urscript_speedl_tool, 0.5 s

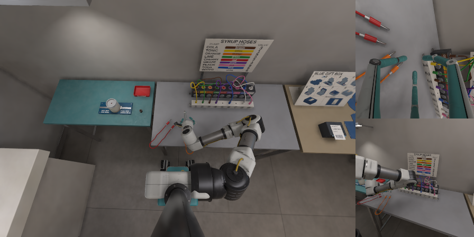R 61 1071 444, 0 70 72, 74 -48 47, 51, tips 0 -32 200, 28 16 200, -27 16 200. Base. Head 0 68. Camera 1169, 0 93 37, 100 0 0

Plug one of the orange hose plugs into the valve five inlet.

speedl(in_tool([-0.077, -0.038, -0.023, -0.13, 0.24, -0.04]), a=5)
rq_move(181)
set_thumb([0.000, 0.000, 0.000])
set_index([0.000, 0.000, 0.000])
set_middle([0.000, 0.000, 0.000])
set_base([0.000, 0.000, 0.000])
set_head([0.00, 0.00])
